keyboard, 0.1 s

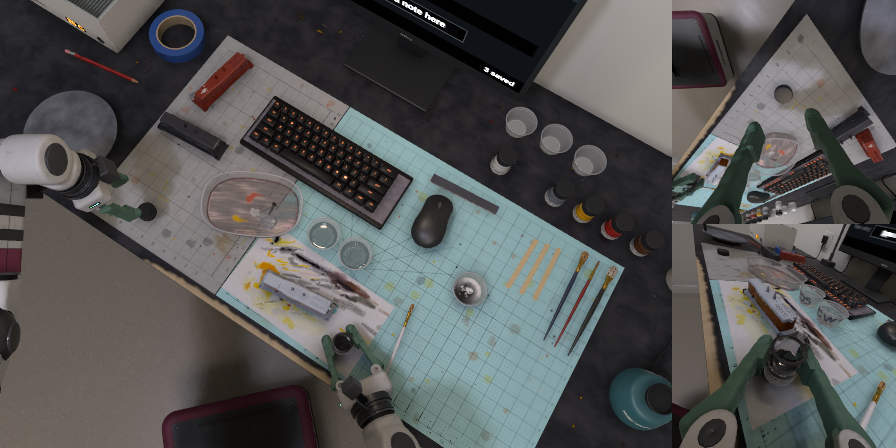R 30 991 89, -38 34 86, 91 0 41, 29. L -342 902 319, 21 97 10, -43 0 90, 52. Camera 1015, 2 96 29, 100 -2 0

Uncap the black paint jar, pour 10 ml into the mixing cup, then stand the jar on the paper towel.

R> x29
